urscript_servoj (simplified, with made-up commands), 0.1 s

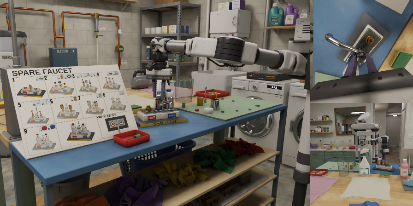R joints -83 100 90 82 81 91 50, 679 390 983, 0 1 -100, 76 65 0, 27. Torso joints 650. Base. Camera -339 1082 1208, 82 -54 -21, -55 -84 1
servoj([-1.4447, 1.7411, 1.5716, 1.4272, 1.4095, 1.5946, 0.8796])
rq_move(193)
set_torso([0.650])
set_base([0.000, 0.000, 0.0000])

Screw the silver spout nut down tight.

servoj([-1.4422, 1.7235, 1.5524, 1.4199, 1.4232, 1.6149, 1.3616])
rq_move(255)
set_base([0.000, 0.000, -0.0001])
